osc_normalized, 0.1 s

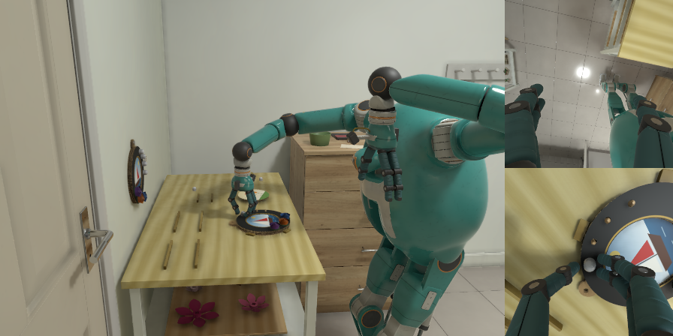R 523 -248 31, 0 0 -100, -75 66 0, 25, tips 0 -22 146, 12 20 146, -12 18 146. L 307 321 314, -1 0 -100, 0 -100 0, 126, tips 0 75 145, 12 -74 147, -12 -74 147. Base. Camera 786 1139 619, -20 -94 -28, -98 21 0

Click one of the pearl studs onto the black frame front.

[0.000, 0.000, 0.000, 0.000, 0.000, 0.000, 0.29, 0.000, 0.000, 0.000, 0.000, 0.008, -0.001, 0.000, 0.009, -0.001, 0.000, 0.000, 0.000, 0.000, 0.000, 0.000, -1.00, 0.000, 0.000, 0.000, 0.000, 0.000, 0.000, 0.000, 0.000, 0.000, 0.000, 0.000, 0.000]
